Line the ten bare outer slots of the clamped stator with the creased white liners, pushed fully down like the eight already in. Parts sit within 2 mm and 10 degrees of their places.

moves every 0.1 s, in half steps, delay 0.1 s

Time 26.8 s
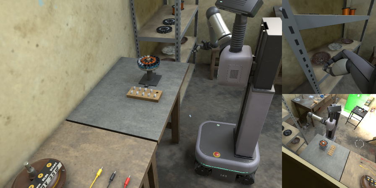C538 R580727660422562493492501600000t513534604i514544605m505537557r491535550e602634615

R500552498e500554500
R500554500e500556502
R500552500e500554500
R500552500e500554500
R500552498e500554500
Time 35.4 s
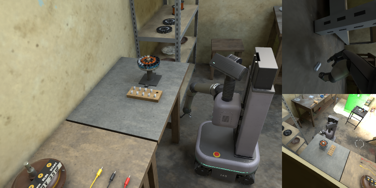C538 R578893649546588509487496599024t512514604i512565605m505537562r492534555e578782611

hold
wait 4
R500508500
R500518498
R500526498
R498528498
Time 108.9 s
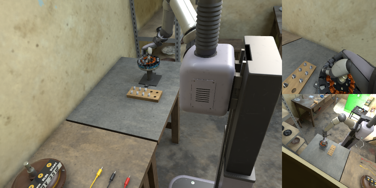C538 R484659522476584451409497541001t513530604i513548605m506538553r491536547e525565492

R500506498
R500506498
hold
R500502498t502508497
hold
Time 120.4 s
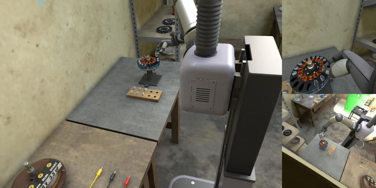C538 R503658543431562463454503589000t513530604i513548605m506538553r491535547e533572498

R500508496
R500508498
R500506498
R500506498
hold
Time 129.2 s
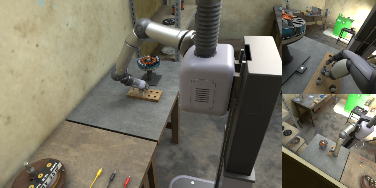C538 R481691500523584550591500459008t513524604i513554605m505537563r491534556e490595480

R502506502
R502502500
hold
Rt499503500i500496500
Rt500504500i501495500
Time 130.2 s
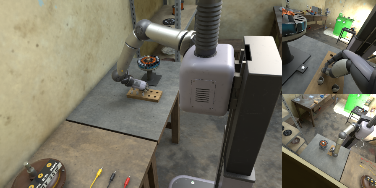C538 R481692500522584550591500459001t513529605i513548606m505537563r491534556e490596480

Rt501508497i502492496m500500497r500500497
hold
Rt501509497i501492497m500500497
Rm500500497r500500498
Rr500500498
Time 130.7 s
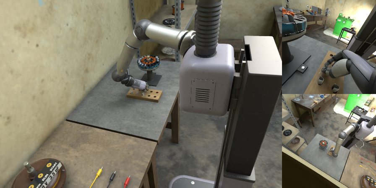C538 R481692501522584550591500459000t513529604i514548605m505537559r491534553e490596480

Rm500500497r500500498
Rr500500498
hold
R500488498m500500498r500501498
R500468498
R490438503
R477406513m500501498r500501498
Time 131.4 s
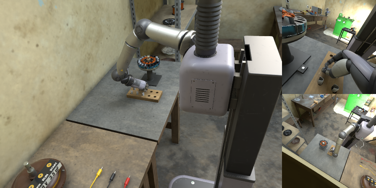C538 R481691501522584550591500459000t513529604i513547605m506537555r491535549e490595480

R464390522500488500500
R459392527502466498500
R463408526508440497500
R470428524514418496500e505422459
R478444519522406499500
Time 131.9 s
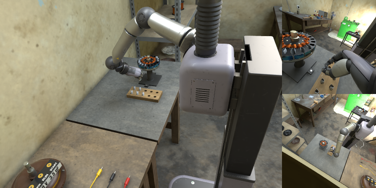C538 R474671505515583553596500473001t513529604i513547605m506538553r491536547e493582479

R482454516529402503500
R486458518533400506500
R488462519536402512500
R490464521534402516500
R491466523528402519500e517460476
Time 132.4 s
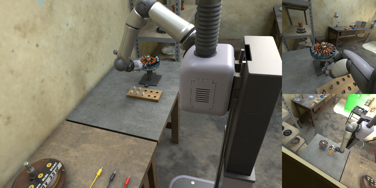C538 R469661510471570565591500541001t513529604i513547605m506538553r491536547e495567469

R493468525520400520500e531470509
R493472529514400519500e547478541
R495474531508400515500
R502478534503400508500
R510480533500398500500
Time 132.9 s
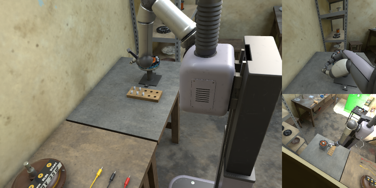C538 R466654516425555536543499590001t513529604i513547605m506538553r491536547e501560470

R520486532499398490500
R529492527502398482500e604496563
R537498520507400473500e582502547
R540502516514400468500e550508533
R541506509520400465500e516514520
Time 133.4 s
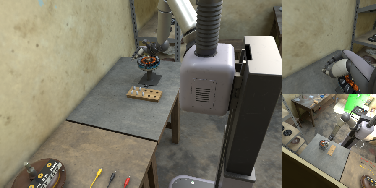C538 R469651521422559479474500596001t513529604i513547605m506538553r491536547e522559485

R543508505522400467500
R544508501525400471500
R546510497526402477500
R545510493522406483500
R543512491517414490500
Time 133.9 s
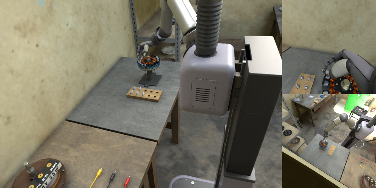C538 R479653522464578449417499556001t513529604i513547605m506538553r491536547e521563488

R537514492511428495500
R531516492506442497500
R524518495504462500500
R518516496502478500500
R510510497
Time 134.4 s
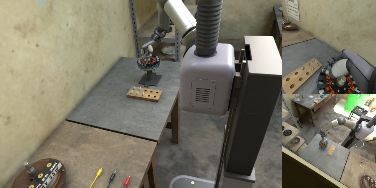C538 R487657521495584446400500510001t513529604i513547605m506538553r491536547e518570492

hold
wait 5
R502500496
R502502496500500498500
R502504498
R500506498
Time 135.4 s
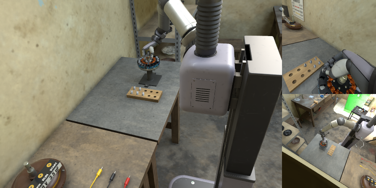C538 R489659521497584446400500506001t513529604i513547605m506538553r491536547e518572493

R500506498
R500506498
R500504498e507504505
R500502498
hold
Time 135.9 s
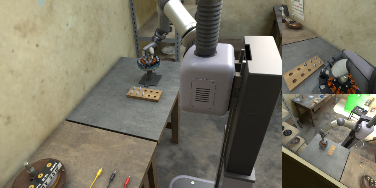C538 R489660521497584446400501506001t513529604i513547605m506538553r491536547e518573493

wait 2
R500500498
R500502498
hold
Rt500507498i501494498
Rt500502500i500498500
Rt500499500i500501500
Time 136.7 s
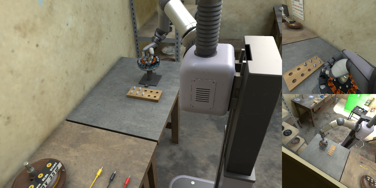C538 R489660521497584446400500506001t513529604i513547605m506538553r491536547e518573494

R502498498t500498500i500502500
R502496498t500497500i500503500
R501494494496502502500t500497500
R501496490493504505500t500498500i499503500m500500501r500499501
R502496486485506510500i499503500m500501503r500499504
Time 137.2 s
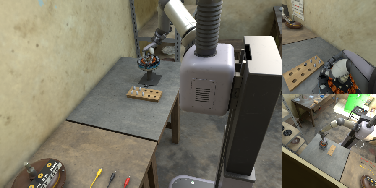C538 R489660521497584446400500506006t513526604i513551605m506538553r491536547e519573494

R504498479480510514500m500499504r500498505
R505494475474512519500m500498507r500499505
R505492471472514523500t500499500m500499505r500499505
R505488469471516525500m500501503
R504486467471516527500m500500502
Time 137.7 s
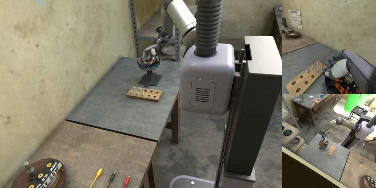C538 R489659517485574435401491513007t513525604i513554605m506536560r491534553e523575496

R503488470473514525500
R501490474476512523500e540518518
R500500484484508516500m499500501
R501508490
R502514496496502502500m500500501
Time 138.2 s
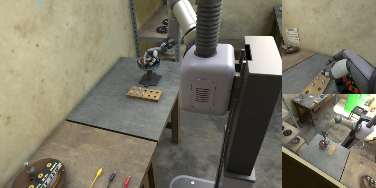C538 R489657511467557425406478525008t513525604i513554605m505537562r491533555e531577500

R500518498
R500518498
R500522498
R500526498
R500530496r501501502
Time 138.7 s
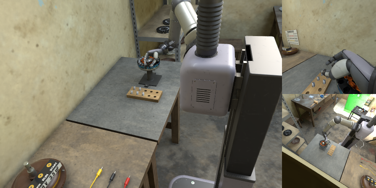C538 R489659511465556425406476526008t513525604i513554605m506536562r491533554e532580501

R500534496
R500536496
R500536496
R500534496
R500530496r501499502
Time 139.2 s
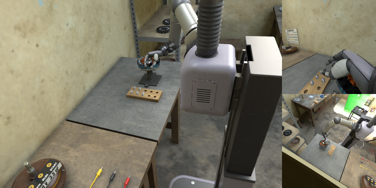C538 R489662511464557426407475526008t513525604i513554605m506536562r491535554e532582502

R500526496
R500524496
Rr501499503
hold
hold
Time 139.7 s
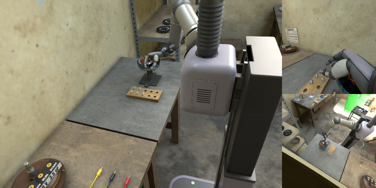C538 R489663511464558427407475526008t513525604i513554605m506536562r492534554e532584502

R502504496
R505488489493502493500
R520484460502508484500
R532488428515516474500
R516518410528524463500r499500499e470414451
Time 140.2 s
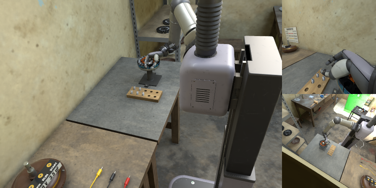C538 R490663510465559427406478527008t513525604i513554605m506536562r492533557e531580501

R488558413535526454500e465442460
R457588439531522456500r499501498e462486482
R440598469524516465500
R442590488514510478500
R454578499
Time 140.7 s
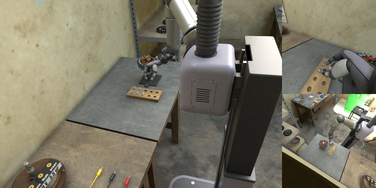C538 R487674496474580446408497539008t513525604i513554605m506536562r491534556e524570494

R470560501
R484544502
hold
R498510498
hold
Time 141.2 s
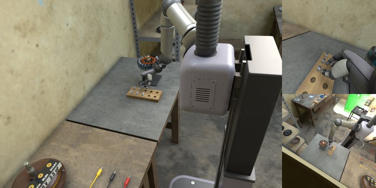C538 R481687496477583449409500541008t513525604i513554605m506536562r491534555e521580498

hold
hold
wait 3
R495508491500502500500
R490516483
R487522477
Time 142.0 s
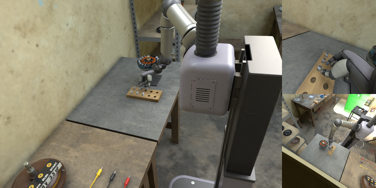C538 R480688496476583449409500542008t513525604i513554605m506536562r491534555e521581498

R490522479
R492518483
R494514487
hold
hold
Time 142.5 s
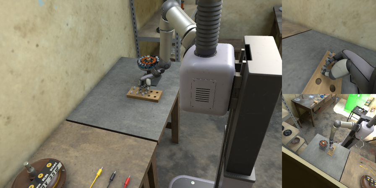C538 R478692492476583449409500542008t513525604i513554605m506536562r491534555e521584500

hold
Rt500504500i501495500
hold
Rt500504500i501494500
Rt500504500i501494500
Rt500504500i501494500
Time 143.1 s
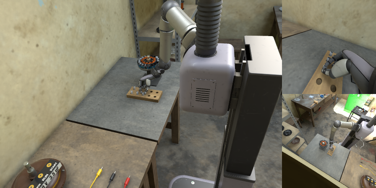C538 R478692492476583449409500542002t513528604i514549606m506536563r491534555e521585500

Rt500502500i500497499
Rt501506498i501493497m500500498r500500499
Rt501508497i501491496m500500497r500500497
Rt501510497i501494497
Rt501510497i501496497m500500497
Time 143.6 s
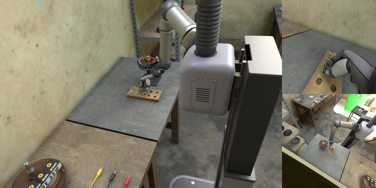C538 R478692492476583449409500542001t513527605i514544606m506537561r491534554e521585500

Rt501509497m500500497r500500498
Rt501510497r500500498
Rt501508497i501493497m500500497r500500498
hold
Rm500500497r500501498
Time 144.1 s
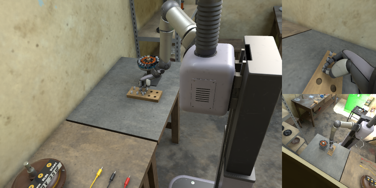C538 R478692492476583449409500542000t513530604i514547605m506537557r491534551e521585500

R500490498502502500500
R500474498
R500448502500512500500m500501499r500501498
R497422508500530498500
R496400521500550498500
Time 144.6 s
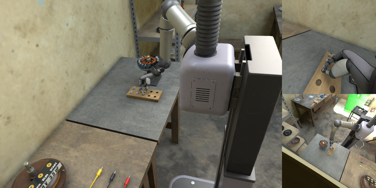C538 R478689492475583450410500544000t513530604i514547605m506537554r491535548e521581499

R497390530500566498500
R501388540500578498500
R501394546500584498500
R506402554500588498500
R511410559500590498500
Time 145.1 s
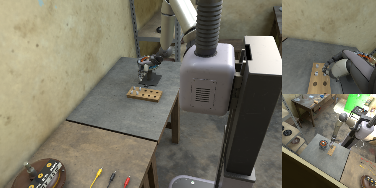C538 R477668499457583465439501579000t513530604i514547605m506538553r491536547e524560487

R522424568498590498500t502506498m500500499
R533438575498590500500
R549458577498590500500
R563476577500588500500
R574494568500582498500
